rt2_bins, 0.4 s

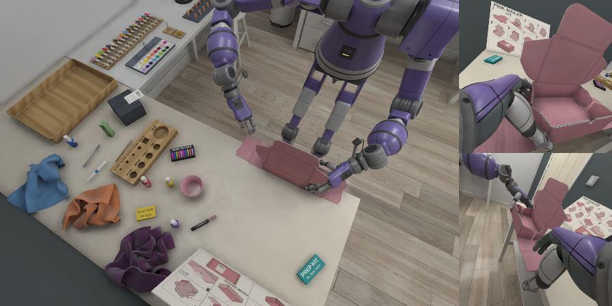R 409 -231 847, -4 18 -98, 57 81 12, 66, tips 15 6 125, 24 87 126, 6 87 125, -10 41 66. L 465 90 809, 3 -77 -64, -100 -2 -3, 96, tips 16 13 122, 21 -115 119, 3 -111 122, -12 -106 122. Base. Camera 958 24 1700, -41 -26 -88, -51 86 -2

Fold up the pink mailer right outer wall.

0 127 118 125 131 128 127 67 128 128 128 128 128 128 128 128 128 128 128 128 128 128 128 128 128 128 0 127 128 127 128 128 128 128 128 128 128 129 128 128 128 128
